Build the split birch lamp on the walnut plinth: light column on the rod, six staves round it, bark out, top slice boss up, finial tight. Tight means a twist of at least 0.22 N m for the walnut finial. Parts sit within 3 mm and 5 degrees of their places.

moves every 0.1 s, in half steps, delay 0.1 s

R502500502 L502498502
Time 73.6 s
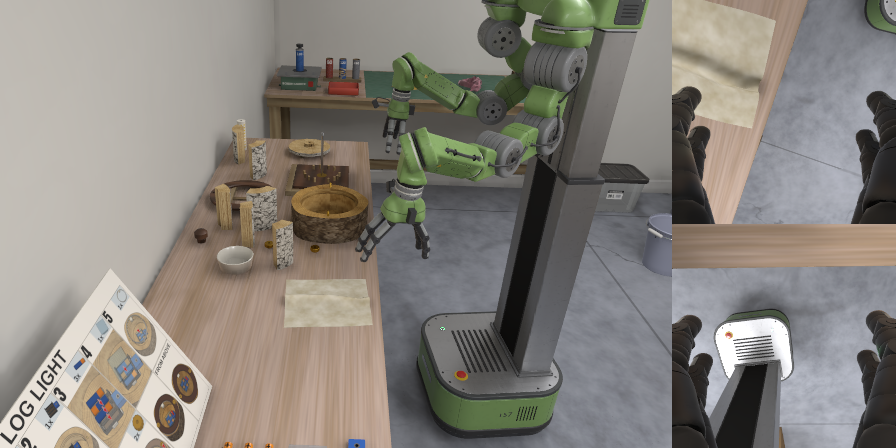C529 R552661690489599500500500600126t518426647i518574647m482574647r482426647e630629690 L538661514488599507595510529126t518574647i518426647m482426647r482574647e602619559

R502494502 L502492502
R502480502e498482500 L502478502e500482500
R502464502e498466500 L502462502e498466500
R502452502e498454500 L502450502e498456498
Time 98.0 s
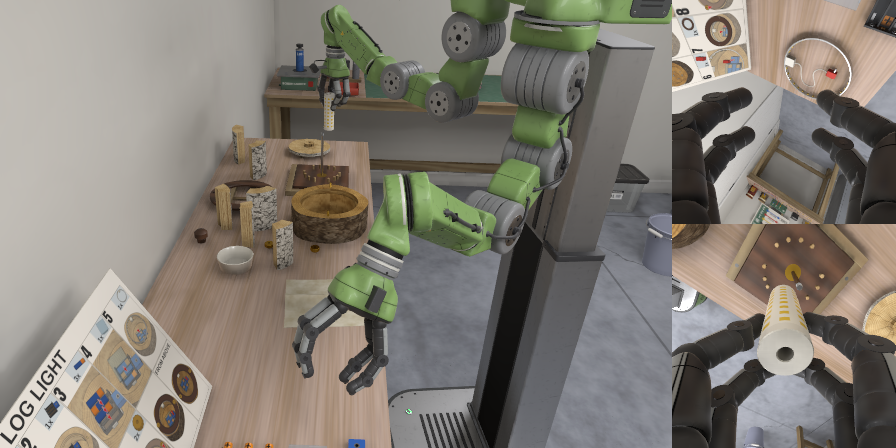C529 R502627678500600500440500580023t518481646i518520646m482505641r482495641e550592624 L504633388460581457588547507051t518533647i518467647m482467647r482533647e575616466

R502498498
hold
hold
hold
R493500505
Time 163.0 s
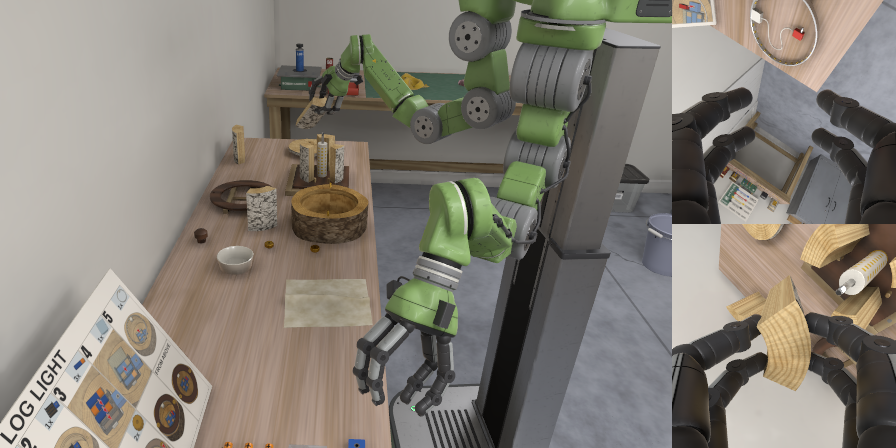C529 R491625676453577543538561431028t518479645i518523645m482522645r482478645e570615605 L525632377468581450585547522051t518533647i518467647m482467647r482533647e582618465

R504446485481514497500t501527487i499459476m499459477r499539478
R501454482471520492500i499459476m499459477r499539478
R501470478464526487500i499459477m499459478r499539479
R503484477461528481500i499459477m499459478r499540479
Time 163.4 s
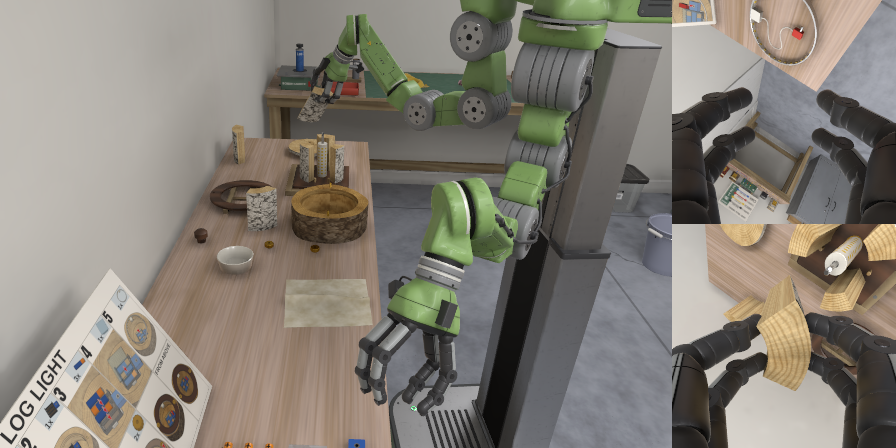C529 R492616672463587533529544415028t518479645i518523645m482522645r482478645e563605610 L525632377468581450585547522051t518533647i518467647m482467647r482533647e582618465

R502494475460530477500i499459477m499459478r499540479
R502504475462532475500i499459477m499459478r499540479
R505514477466532475500i499459476m499459477r499540478
R505532481470528474500i499459476m499459477r499540478
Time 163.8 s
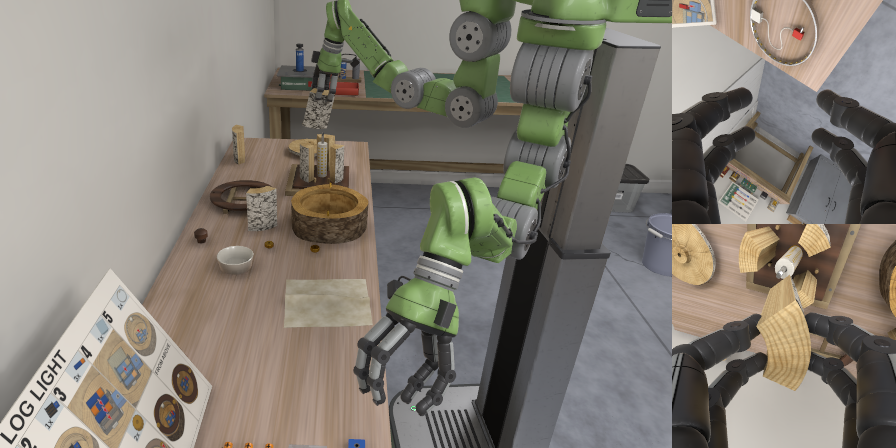C529 R493618667485598513513515402028t518479645i518523645m482522645r482478645e555592616 L525632377468581450585547522051t518533647i518467647m482467647r482533647e582618465

R504546485476522477500i499459476m499459477r499540478e476466514 Le500502500
R503542490484514484500i499459477m499459478r499540479e485478508 Le500504500
R503526493490508489500i499459477m499459478r499540479e491488505 Le500502502
R503512495i499459477m499459478r499540479e492498503
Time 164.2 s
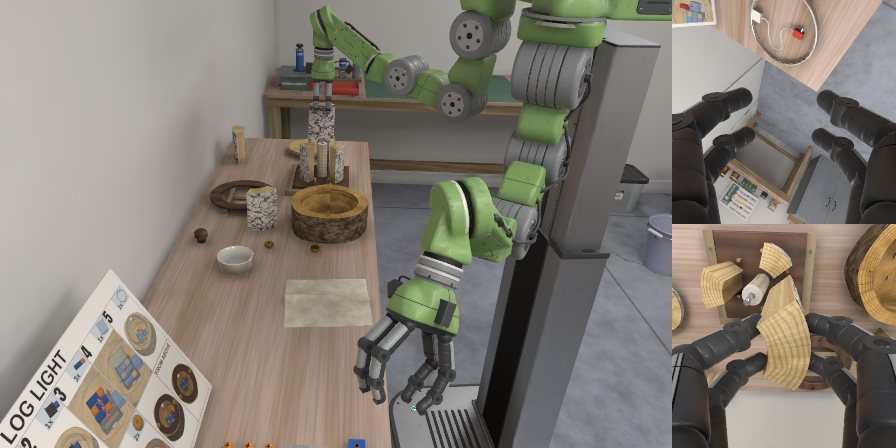C529 R493626664500600500502500400028t518479645i518523645m482522645r482478645e551587618 L525632377468581450585547522051t518533647i518467647m482467647r482533647e582618465

R504502497500502500500i499459476m499459477r499540478e496500501
Ri499459476m499459477r499540478
Ri499459476m499459478r499540479
Ri499459476m499459478r499540479
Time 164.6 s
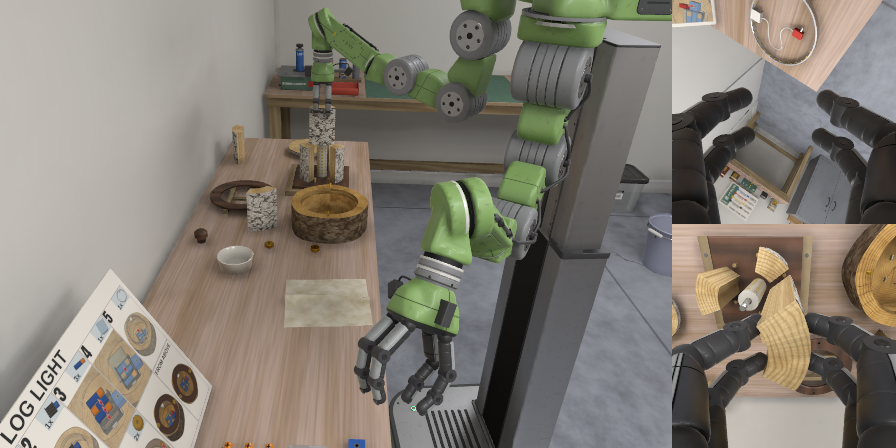C529 R493627664500600500501500400028t518479645i518522645m482522645r482478645e551587618 L525632377468581450585547522051t518533647i518467647m482467647r482533647e582618465

R502508500i499459476m499459478r499540479
R504518499i499459476m499459477r499540478
R504524497500502500500i499459476m499459477r499540478
R504524499i499459476m499459478r499540479
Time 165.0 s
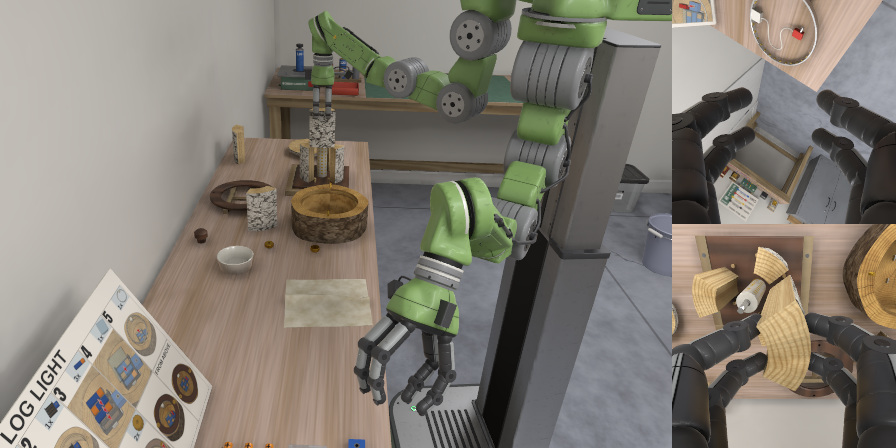C529 R493631664500600500500500400028t518479645i518522645m482522645r482478645e552590617 L525632377468581450585547522051t518533647i518467647m482467647r482533647e582618465

R504530499i499459476m499459478r499540479
R504536499i499459476m499459478r499540479
R502550500i499459476m499459478r499540479
R502562500i499459476m499459478r499540479
